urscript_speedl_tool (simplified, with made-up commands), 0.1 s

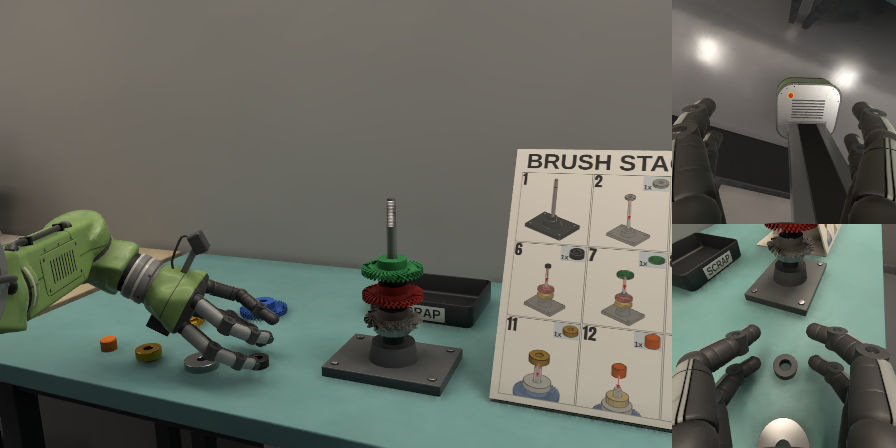R -110 321 754, 86 50 -2, -3 -1 -100, 43, tips 18 -30 147, 18 30 147, -18 34 147, -18 -33 147. L -664 194 652, 0 100 0, 99 0 -11, 126, tips 18 74 147, 18 -74 147, -18 -74 147, -18 74 147. Base. Camera 360, -1 23 97, 100 4 0

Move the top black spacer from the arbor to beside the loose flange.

right: speedl(in_tool([0.183, 0.011, -0.017, 0.00, 0.00, 0.00]), a=5)
right: rq_move(160)
right: set_thumb([0.000, 0.000, 0.000])
right: set_index([0.000, 0.000, 0.000])
right: set_middle([0.000, -0.012, -0.003])
right: set_ring([0.000, 0.032, -0.001])
left: speedl(in_tool([0.000, 0.000, 0.000, 0.00, 0.00, 0.00]), a=5)
left: rq_move(0)
left: set_thumb([0.000, 0.000, 0.000])
left: set_index([0.000, 0.000, 0.000])
left: set_middle([0.000, 0.000, 0.000])
left: set_ring([0.000, 0.000, 0.000])
set_base([0.000, 0.000, 0.00])
